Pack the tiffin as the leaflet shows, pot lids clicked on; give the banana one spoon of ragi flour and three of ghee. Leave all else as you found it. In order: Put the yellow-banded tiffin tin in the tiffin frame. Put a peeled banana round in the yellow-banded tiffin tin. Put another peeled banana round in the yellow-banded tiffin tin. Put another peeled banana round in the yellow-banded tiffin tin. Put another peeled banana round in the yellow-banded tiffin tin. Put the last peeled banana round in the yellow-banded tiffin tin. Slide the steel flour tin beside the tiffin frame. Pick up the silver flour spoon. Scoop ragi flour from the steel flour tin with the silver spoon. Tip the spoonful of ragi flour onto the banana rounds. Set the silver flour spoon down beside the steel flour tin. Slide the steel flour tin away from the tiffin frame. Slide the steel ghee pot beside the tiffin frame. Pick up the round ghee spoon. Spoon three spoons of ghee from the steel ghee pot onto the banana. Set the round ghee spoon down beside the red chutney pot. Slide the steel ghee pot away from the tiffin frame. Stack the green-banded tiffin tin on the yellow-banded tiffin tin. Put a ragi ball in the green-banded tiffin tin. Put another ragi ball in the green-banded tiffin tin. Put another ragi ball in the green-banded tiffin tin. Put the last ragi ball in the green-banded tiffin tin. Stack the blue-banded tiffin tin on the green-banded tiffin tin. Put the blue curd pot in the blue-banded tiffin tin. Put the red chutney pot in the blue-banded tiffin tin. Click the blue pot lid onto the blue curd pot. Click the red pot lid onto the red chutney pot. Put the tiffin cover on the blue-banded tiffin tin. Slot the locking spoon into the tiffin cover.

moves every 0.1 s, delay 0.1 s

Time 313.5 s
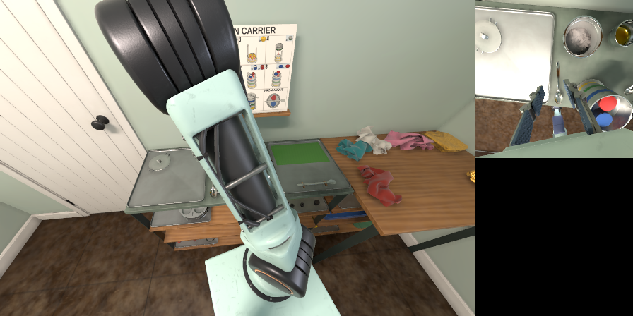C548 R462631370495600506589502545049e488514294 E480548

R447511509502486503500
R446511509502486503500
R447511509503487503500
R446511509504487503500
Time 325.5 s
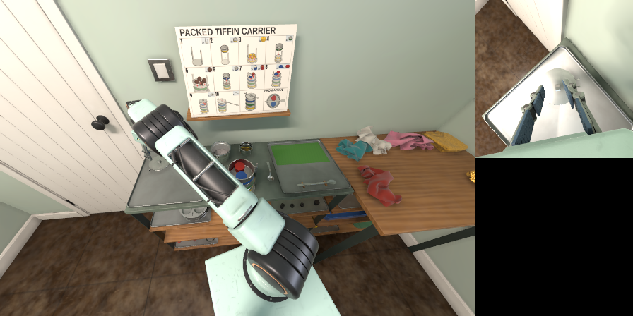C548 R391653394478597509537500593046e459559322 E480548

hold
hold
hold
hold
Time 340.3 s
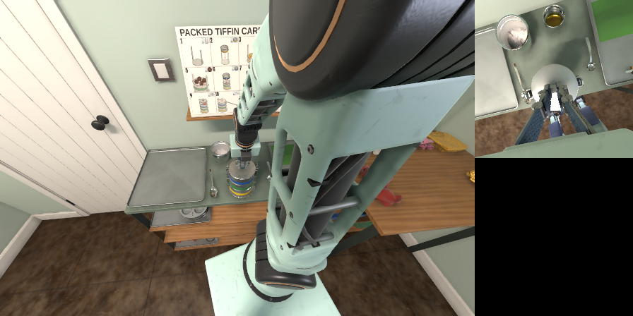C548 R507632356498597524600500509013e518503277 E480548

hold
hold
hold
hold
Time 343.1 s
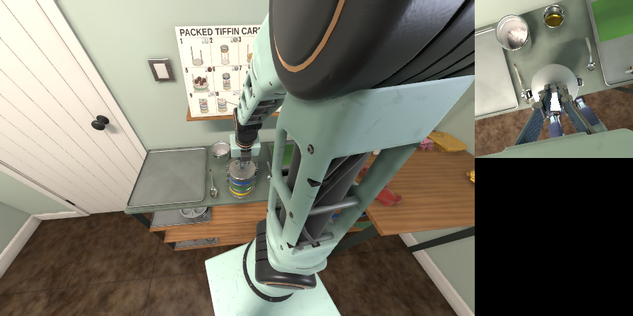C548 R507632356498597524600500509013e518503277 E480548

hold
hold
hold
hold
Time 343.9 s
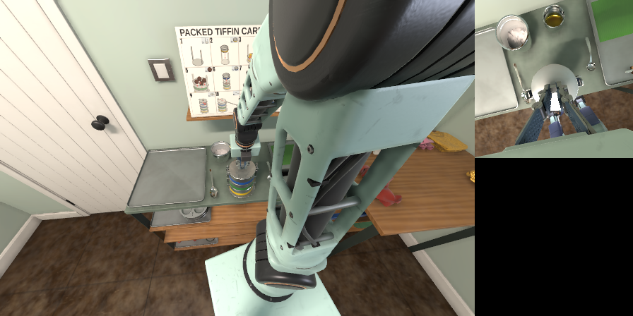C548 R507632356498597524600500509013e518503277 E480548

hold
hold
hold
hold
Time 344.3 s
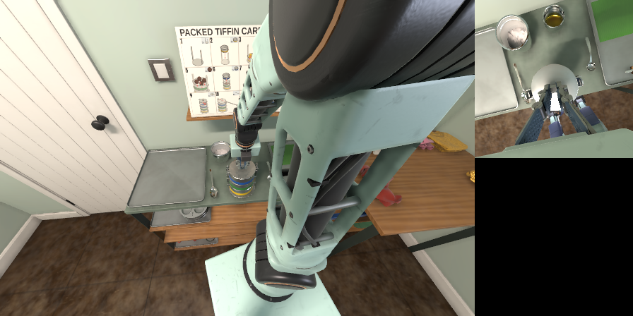C548 R507632356498597524600500509013e518503277 E480548

hold
hold
hold
hold
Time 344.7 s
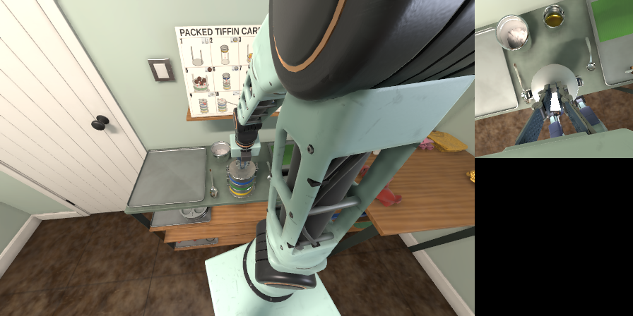C548 R507632356498597524600500509013e518503277 E480548

hold
hold
hold
hold
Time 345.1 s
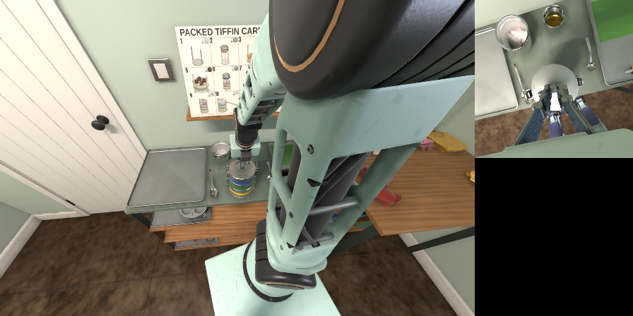C548 R507632356498597524600500509013e518503277 E480548

hold
hold
hold
R500500502501500500516
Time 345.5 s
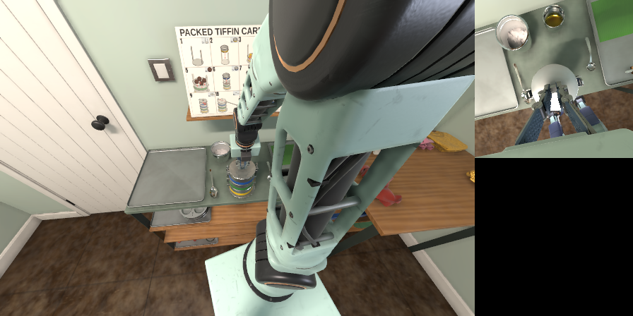C548 R507632356498597524600500509013e518503277 E480548

hold
hold
hold
R500499500
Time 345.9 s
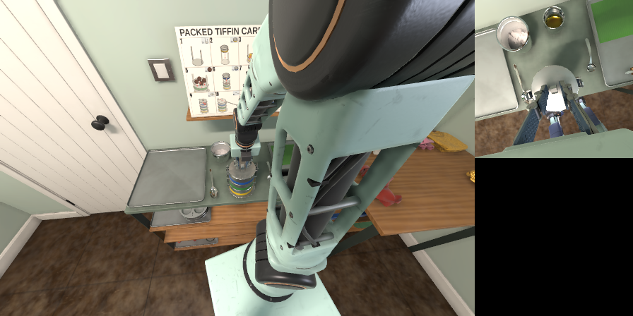C548 R507632356498597524600500509029e518503277 E480548

R500492500
R500483499499500500507
R501474500
R501468501500500500509
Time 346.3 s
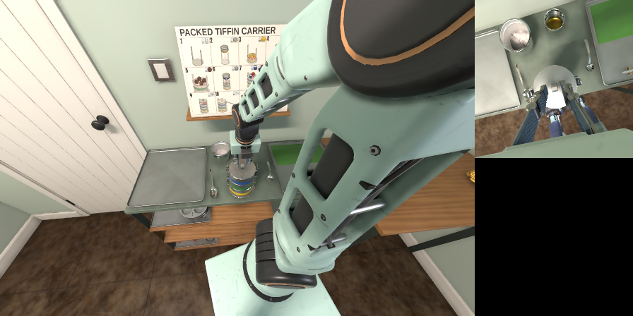C548 R507627356497597524600500510036e528503276 E480548

R501472500
R501481500
R500490500e511502497
Re505501500
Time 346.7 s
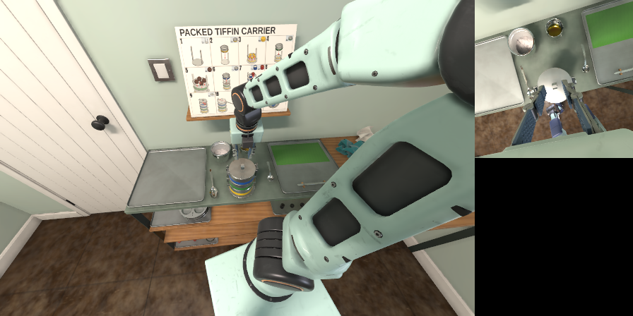C548 R507617356497597524599500510041e542504272 E480548

R500500500
hold
hold
hold
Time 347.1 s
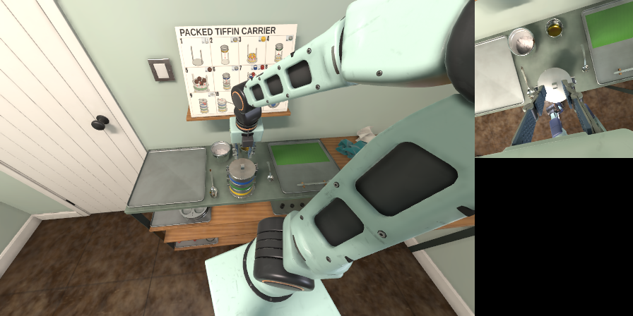C548 R507616356497597524599500510041e544505272 E480548

hold
R501500500
R503499502501500499500
R505497504501499498500
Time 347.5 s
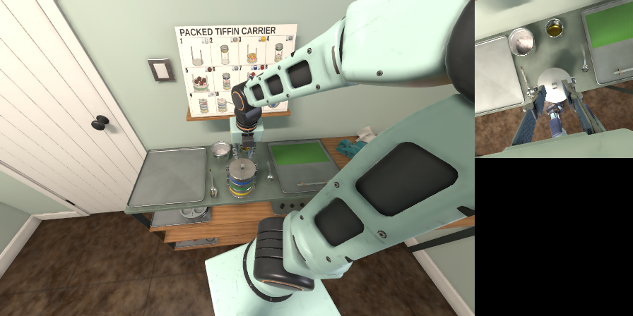C548 R508616356498597524599500510041e544505272 E480548

R507496506500498497500e492498498
R511495508500497496500e488497498
R513493509501496495500e487497498
R515492510500496495500e486497498
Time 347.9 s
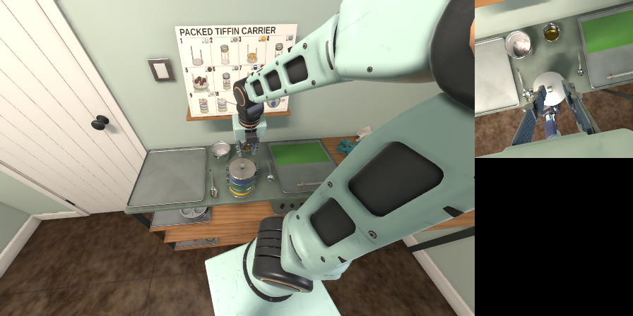C548 R511614359502597525599495514041e541504271 E480548

R518492511500495494500e484498500
R520492512499494493500e483498501
R522491512499494492500e481498503
R524491513498493492500e480498506
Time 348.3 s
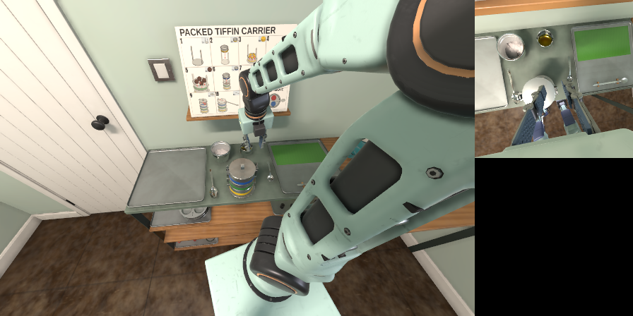C548 R519610364508597524597486522041e534503271 E480548

R526492512497492492500e479499509
R528493513496491492500
R529495512495491492500
R529496512493490492500
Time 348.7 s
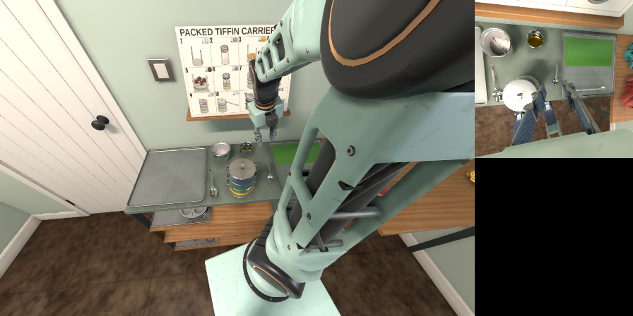C548 R531607369516596521591477535041e526503275 E480548

R531498512492489492500e482503522
R532500511492489493500
R535502510491488495500
R533505509490487496500e493507530
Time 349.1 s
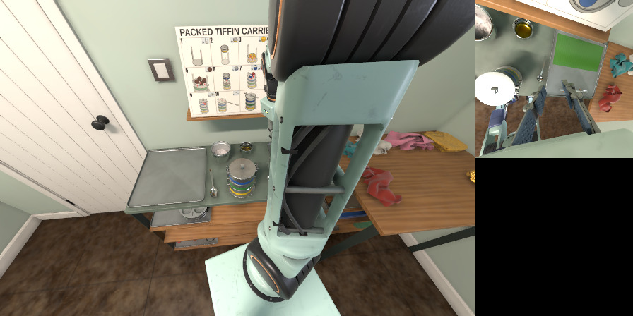C548 R545606374523596513581473552041e518504284 E480548

R535509507489487497500e499509533
R537512506489487499500e503510534
R537514505489486502500e507512534
R537516503489486503500e513514534
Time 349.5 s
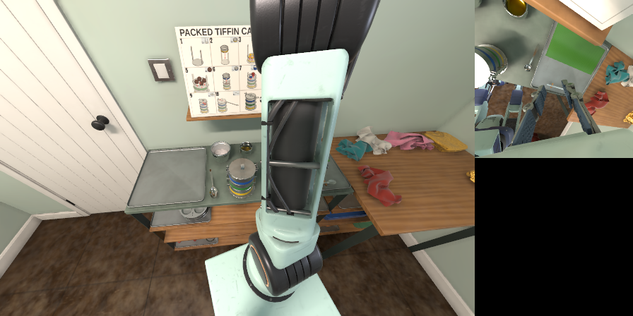C548 R560610377524597501568482571041e516508298 E480548

R537519501489486505500e518515532
R537521499491486507500e522515530
R537523497492485508500e526516528
R536524496493485509500e530517525
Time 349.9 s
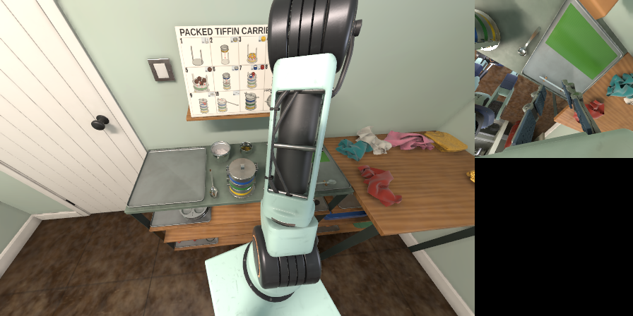C548 R577619377516598490552500586041e524514313 E480548

R534525494495487511500
R534525492496487512500
R534525490498487512500
R531525490500488512500
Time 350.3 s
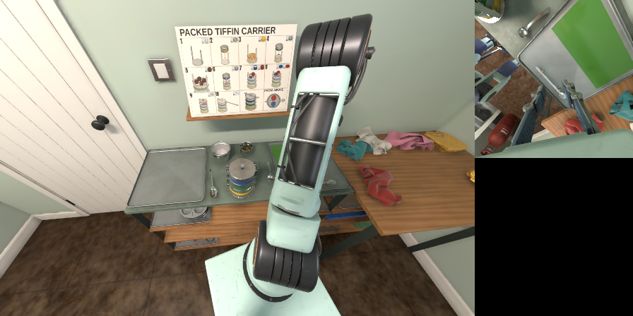C548 R592630375502599484531515594041e538523323 E480548

R529523489501489512500
R528523488503489512500
R526522487504490511500
R523519488505491510500
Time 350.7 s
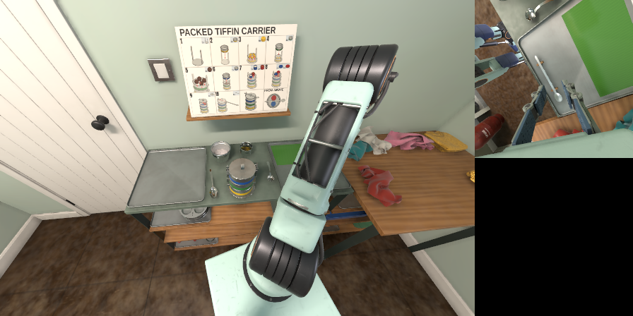C548 R604640370486598485512517598041e555531326 E480548

R521517489505492509500
R520516488506493508500
R517514489506494507500
R515512490506495506500
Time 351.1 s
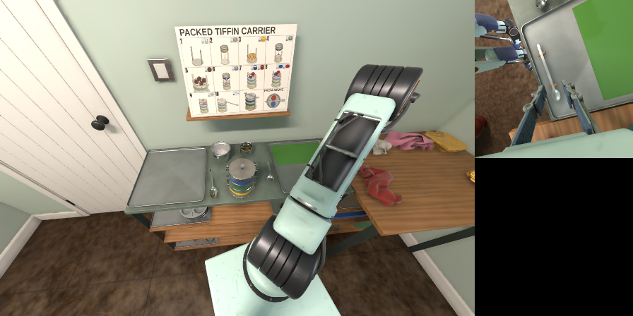C548 R613647364475596490499510600041e569538324 E480548

R512510492505496506500
R511508493504497505500
R508506494504497503500
R506505495503498502500
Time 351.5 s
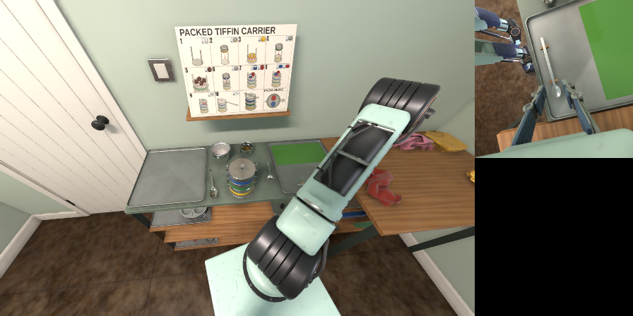C548 R618651361467594495492502600041e577543321 E480548

R503503497
hold
hold
hold
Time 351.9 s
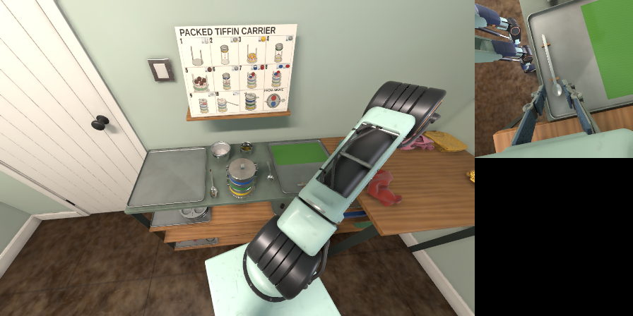C548 R619653360466594496491500600041e580545320 E480548

hold
hold
hold
hold
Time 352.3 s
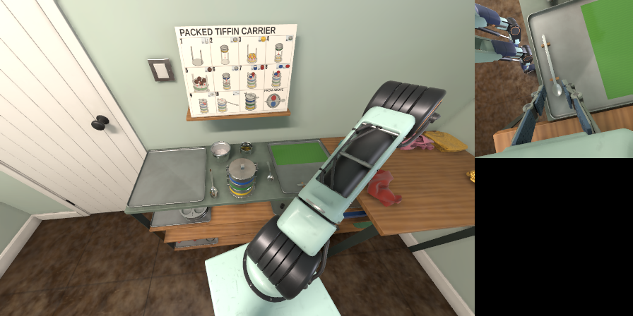C548 R619653360466594496491500600041e580545320 E480548

hold
hold
hold
hold
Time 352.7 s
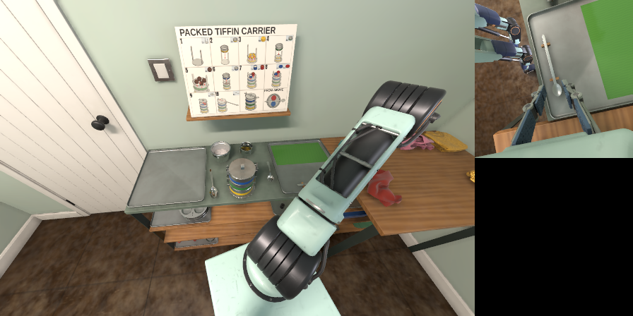C548 R619653360466594496491500600041e580545320 E480548

hold
hold
hold
hold
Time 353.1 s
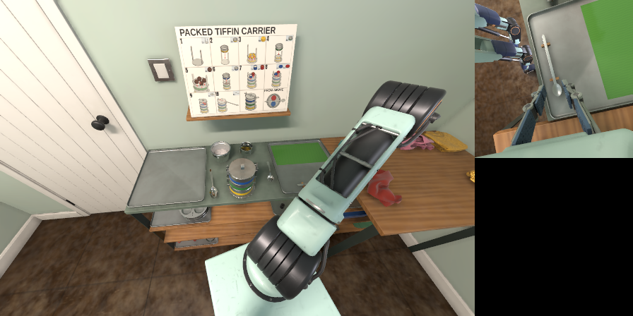C548 R619653360466594496491500600041e580545320 E480548

hold
hold
hold
hold
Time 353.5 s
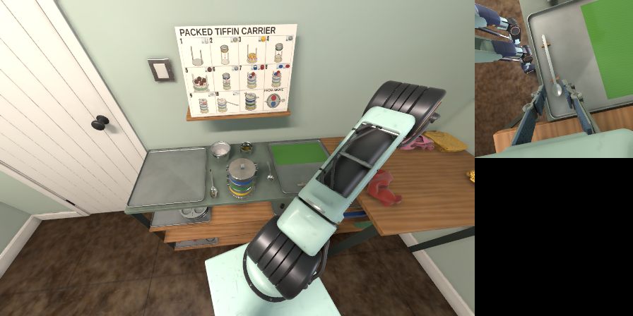C548 R619653360466594496491500600041e580545320 E480548

hold
hold
hold
hold
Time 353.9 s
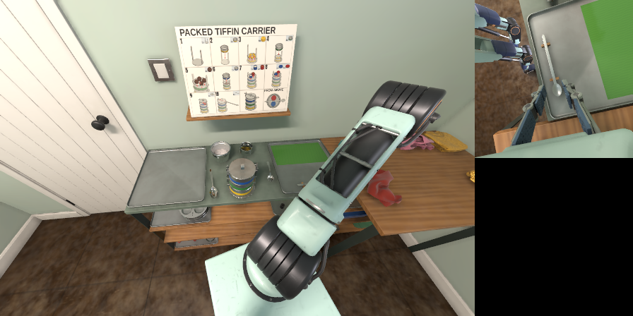C548 R619653360466594496491500600041e580545320 E480548

hold
hold
hold
hold
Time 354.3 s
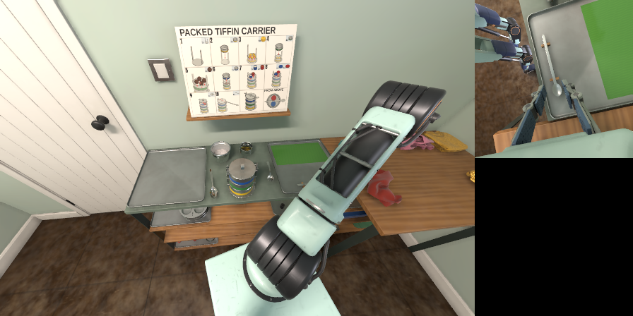C548 R619653360466594496491500600041e580545320 E480548

hold
hold
hold
hold
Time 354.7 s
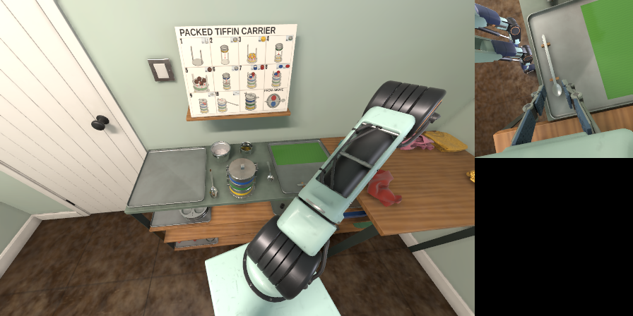C548 R619653360466594496491500600041e580545320 E480548

hold
hold
hold
hold
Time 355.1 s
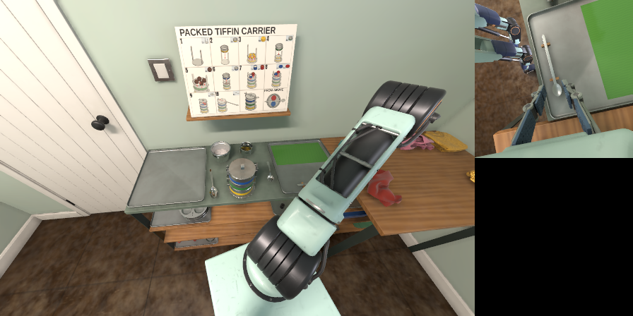C548 R619653360466594496491500600041e580545320 E480548

hold
hold
hold
hold
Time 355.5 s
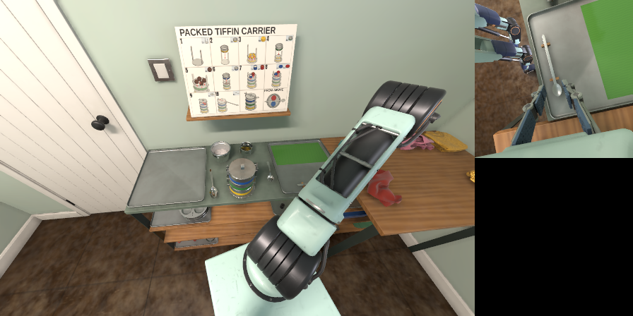C548 R619653360466594496491500600041e580545320 E480548

hold
hold
hold
hold
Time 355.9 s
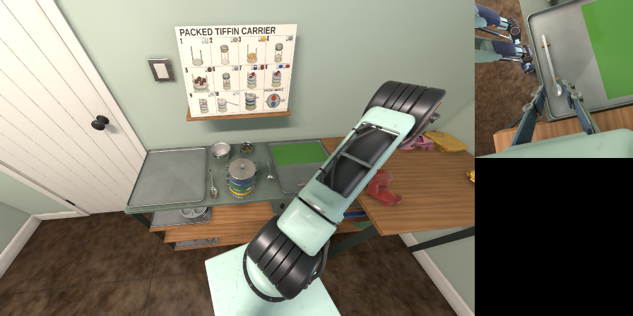C548 R619653360466594496491500600041e580545320 E480548

hold
hold
hold
hold
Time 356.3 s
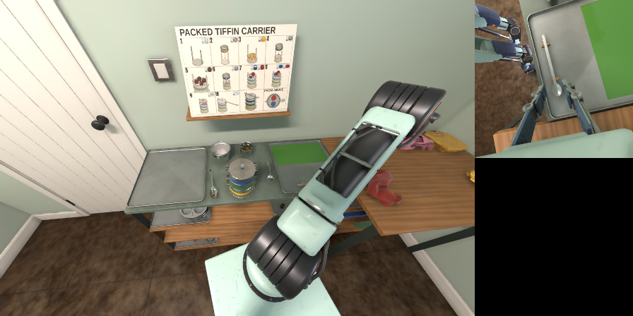C548 R619653360466594496491500600041e580545320 E480548

hold
hold
hold
hold
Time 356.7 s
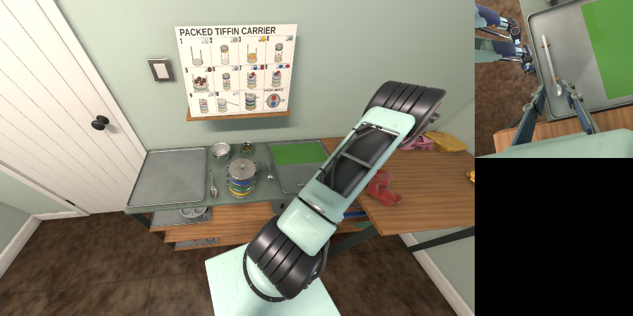C548 R619653360466594496491500600041e580545320 E480548

hold
hold
R501509501
R502519502501500500497
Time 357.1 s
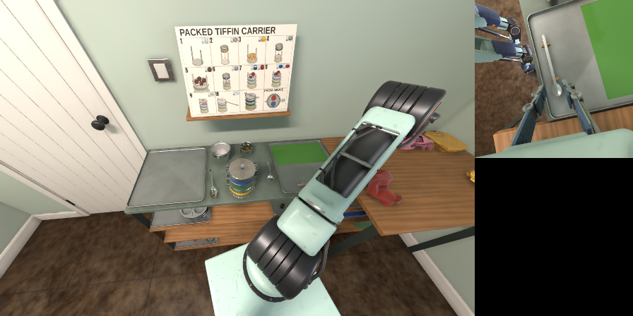C548 R620653360466594496491500600041e580545320 E480548

R503528502
R503530502
R501524501
R501516500
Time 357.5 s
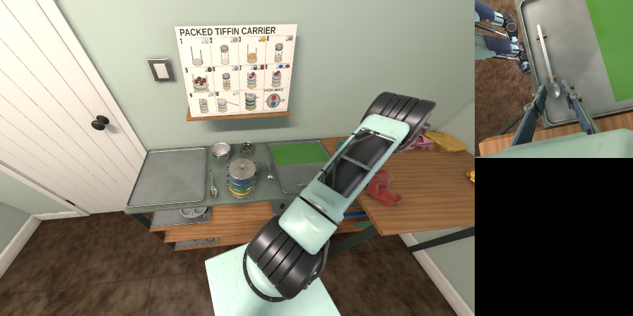C548 R620665361466594497491500600038e583551322 E480548

R500507500
R500503500
hold
R500500500500499500480
